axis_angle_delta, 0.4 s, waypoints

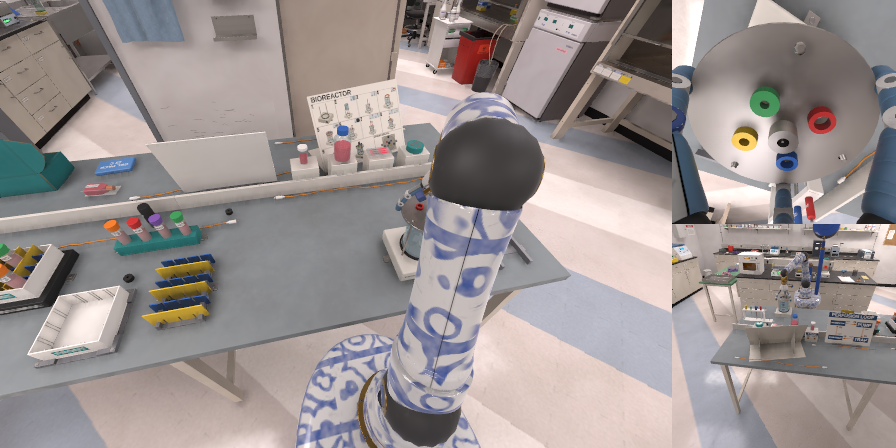R 447 -217 182, -1 1 -100, 100 -2 -1, 142, tips 0 -86 144, 73 42 144, -73 41 144. Base. Head -12 48. Camera 17 134 690, 66 -14 -74, -21 -98 0

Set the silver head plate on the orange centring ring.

position: 0.0 0.0 -0.8; gripper: 13.8; thumb: 0.0 2.7 0.7; index: -3.4 -1.9 0.8; middle: 3.4 -2.1 0.8
base: 0.0 0.0 0.0
